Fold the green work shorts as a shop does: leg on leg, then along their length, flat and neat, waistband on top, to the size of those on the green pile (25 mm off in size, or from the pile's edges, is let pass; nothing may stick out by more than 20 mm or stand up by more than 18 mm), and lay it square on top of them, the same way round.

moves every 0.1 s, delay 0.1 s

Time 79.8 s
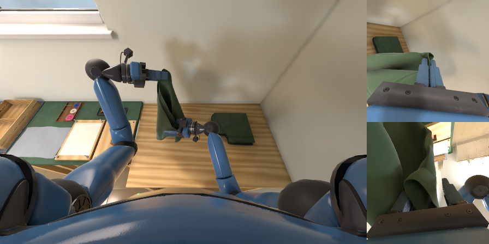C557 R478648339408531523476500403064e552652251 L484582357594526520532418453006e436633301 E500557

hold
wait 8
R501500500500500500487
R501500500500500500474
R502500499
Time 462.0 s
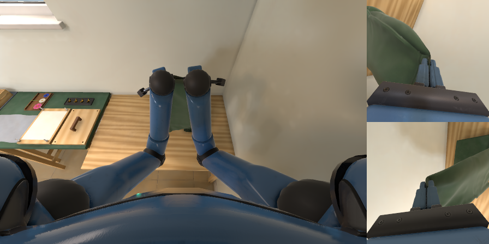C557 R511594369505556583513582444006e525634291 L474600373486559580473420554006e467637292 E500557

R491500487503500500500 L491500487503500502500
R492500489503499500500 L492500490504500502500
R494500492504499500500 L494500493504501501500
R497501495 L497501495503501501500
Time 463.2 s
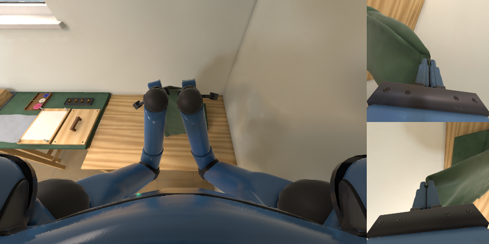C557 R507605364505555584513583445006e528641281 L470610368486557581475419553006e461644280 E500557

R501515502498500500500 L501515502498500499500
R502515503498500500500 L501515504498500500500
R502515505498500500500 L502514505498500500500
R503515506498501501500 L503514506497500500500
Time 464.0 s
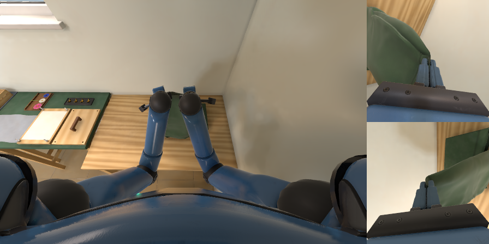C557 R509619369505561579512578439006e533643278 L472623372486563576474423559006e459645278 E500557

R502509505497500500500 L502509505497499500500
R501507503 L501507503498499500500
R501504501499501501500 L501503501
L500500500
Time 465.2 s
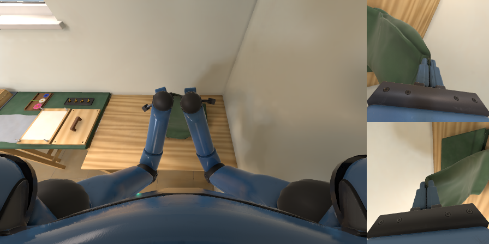C557 R509623371505564577511576436006e534643279 L472627374486566574473426561006e459645278 E500557

hold
hold
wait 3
R501500503499500500500 L501499503499500500500
R502500507498500500500 L502500507498501500500
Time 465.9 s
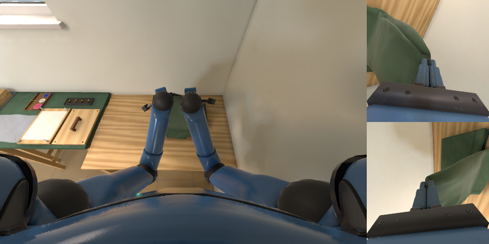C557 R509623371505564577511576436006e534643279 L472627374486566574473426561006e459645278 E500557

R503500510498500500500 L503500510498501500500
R504501511498500501500 L503500512498501500500
R504501513498500501500 L503499513
R503501513 L503499513498501500500
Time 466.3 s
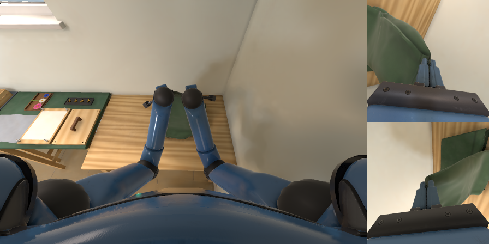C557 R511623376505567575511574433006e534641283 L474627379487569572474428564006e460642284 E500557

R504500514498501500500 L504499514
R504499515498501501500 L504499515499501500500
R504500515498500501500 L504499516498501500500
R505500515 L504500516
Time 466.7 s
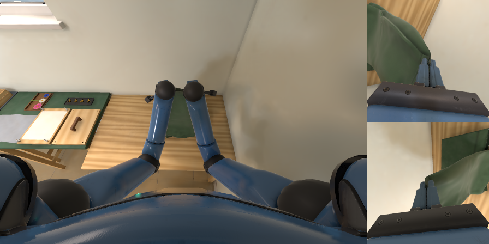C557 R512624383505569572509572431006e534639289 L475628386488570570475430566006e462639290 E500557

R505500516499500500500 L504500516498501500500
R505500515498500501500 L505499515
R505500514498500501500 L505499515499501501500
R505500514498500500500 L505499515499501501500
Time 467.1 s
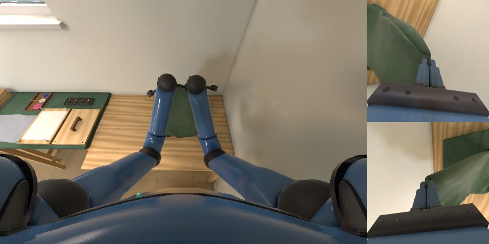C557 R514624390504571570509570429006e534636294 L477628393489572568475431569006e463635295 E500557

R505500513499500500500 L504499514499501500500
R504499513500501501500 L504498513
R505500513 L505498513500501501500
R505500513500500501500 L505498514
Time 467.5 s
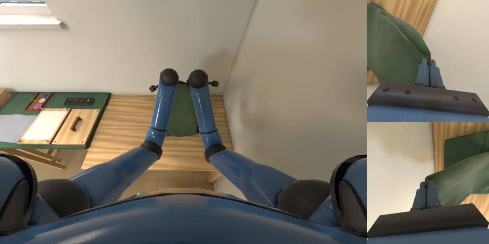C557 R516624396504572569508569428006e535633298 L479627400489573567477432570006e465631300 E500557

R505499514 L505498514500501501500
R506499514500500501500 L505498514
R506500513 L506498514501501501500
R506500513501500501500 L506498513501501502500
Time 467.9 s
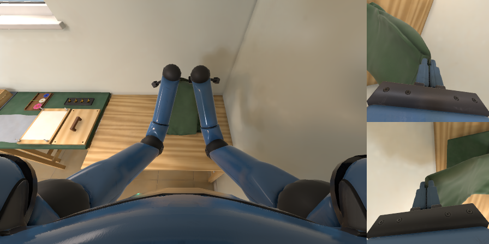C557 R519625403503572569507569428006e536631302 L481627407489573567479432570006e466627304 E500557

R506500513 L506498513
R506499512500500501500 L506498513500500501500
R506499512500500502500 L506498513500501501500
R507500512 L506498513500501501500
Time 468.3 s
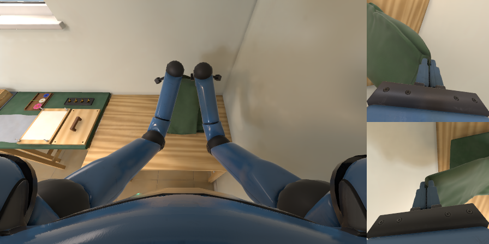C557 R521625409502572569506569428006e538628305 L484627413488573568480431570006e468623308 E500557

R507500512 L506499513
R507499512500500501500 L506499512501501501500
R507500512 L507498512
R508500512501500501500 L508498513500501501500
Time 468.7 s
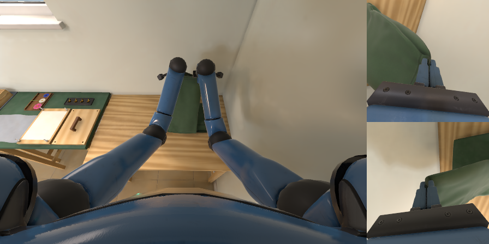C557 R524625413501572569505569428006e539626307 L487627418488572568482431570006e469620311 E500557

R508500512 L508499514500501502500
R509501513500500501500 L508500513
R509502512500500502500 L508499512500501501500
R508501511 L508498511500502501500
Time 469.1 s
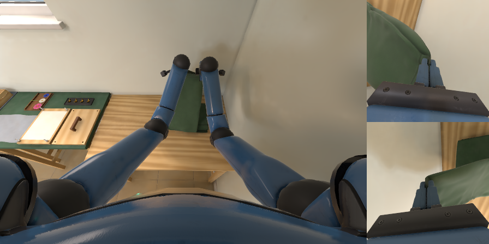C557 R527626419499572569504569428006e541623310 L490627424487572568484431571006e472614315 E500557

R507501508500500501500 L507499509501502501500
R505500506 L505499507501501501500
R503499503
hold
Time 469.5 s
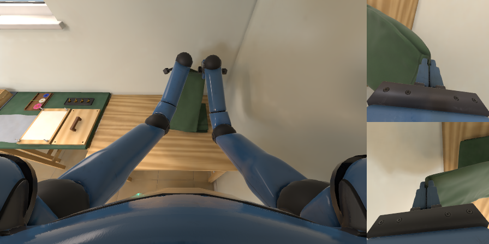C557 R531627424498572569503569428006e543621313 L493627429487572568487431571006e473609318 E500557

hold
hold
hold
hold
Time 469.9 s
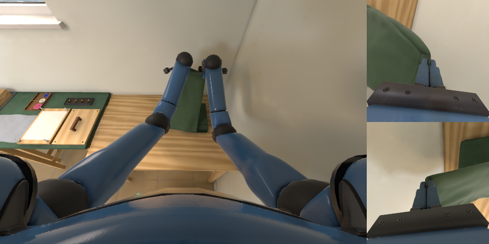C557 R531627424498572569503569428006e543621313 L493627429487572568487430571006e473609318 E500557

hold
hold
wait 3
R500503498 L500503499
R500507497 L500507497
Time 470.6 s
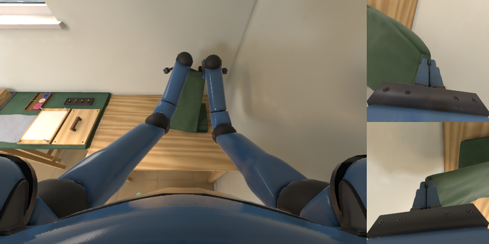C557 R531627424498572569503569428006e543621313 L493627429487572568487430571006e473609318 E500557

R500510496 L500511496
R500512495 L500512496
R500514495 L500513495
R501513496 L500512495
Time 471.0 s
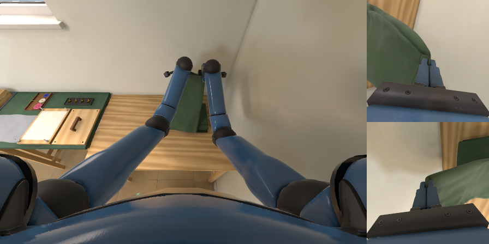C557 R531633422498572569503569428006e543625310 L493633427487572568487430571006e473613315 E500557

R501509496 L501509497
R501506497 L501506498
R501502499 L501503499
R501500501 L501500501
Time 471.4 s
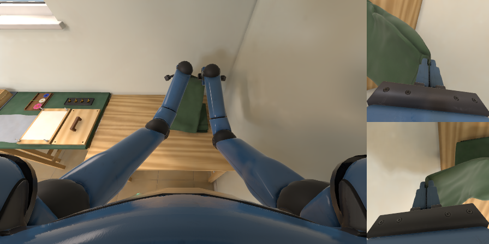C557 R531636421498572570503570428006e544626308 L494636426487572568487430571006e473614314 E500557

R502499502 L502498502500501500500
R503499503 L502498503
R503498505 L503499504
R503498506 L503498505
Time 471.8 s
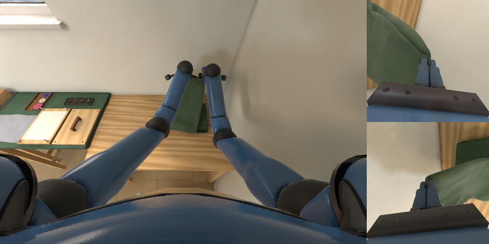C557 R532636423498572569503569428006e544626309 L495636428488572568487431571006e473613315 E500557

R504499505 L503498506500501501500
R504498505 L503498506
R504498505 L504498504
R504498504 L504497504
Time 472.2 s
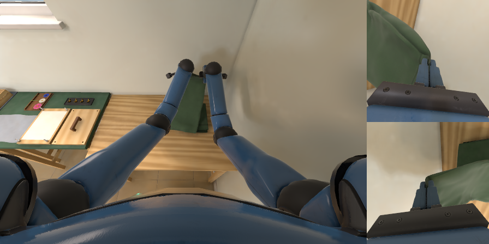C557 R534636426498572569503569428006e545623311 L496636431488572568488431571006e474609317 E500557

R504497503 L503498503
R504497502 L503497503500501500500
R503496502 L503496503
R503495503 L503495503
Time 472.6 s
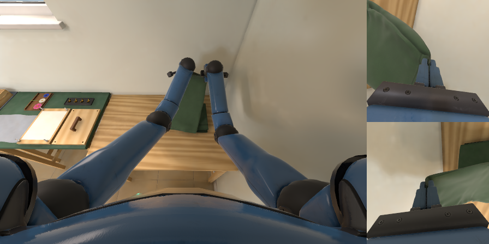C557 R535635427498572569503569428006e545622313 L498635432489572568489431571006e475606319 E500557

R504495503 L504495502
R504494502 L504494502
R504494502 L503494502501501500500
R503495502 L503496502
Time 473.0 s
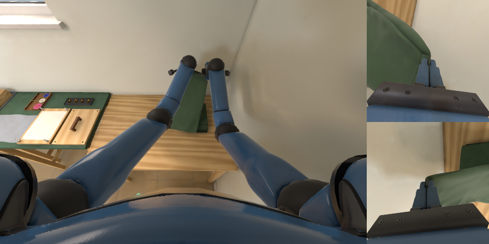C557 R537633429498572569503569428006e546620314 L499633434489572569489430571006e476604320 E500557

R503496501 L502497501500501500500
R502497500 L502496501
R501498500
hold
